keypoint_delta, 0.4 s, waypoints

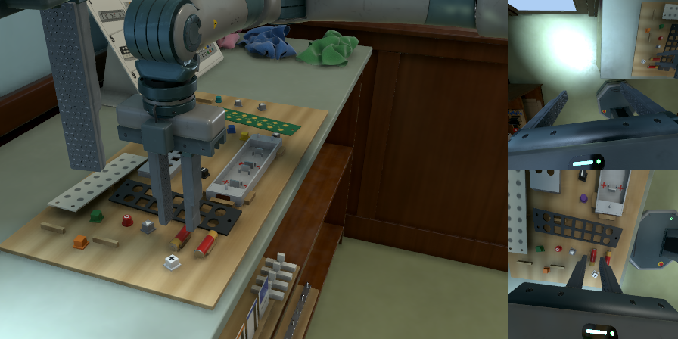R -99 408 575, 1 100 1, 94 0 -35, 30. L -134 176 258, 0 100 0, 19 0 98, 128. Base. Camera 459, 1 50 87, 100 -1 0

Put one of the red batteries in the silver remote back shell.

R500526501499501500499501500 L500500500 B500500500
